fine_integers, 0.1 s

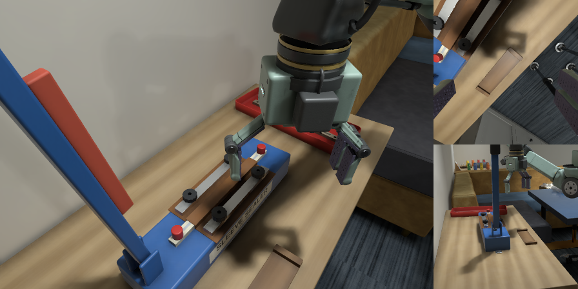R 529 181 200, 0 1 -100, -64 -76 0, 120. Base. Camera 394 417 461, 58 -51 -63, -67 -74 -2
52873,18066,20005,-29454,10757,81,11950,0,0,0

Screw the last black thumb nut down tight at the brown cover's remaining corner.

done
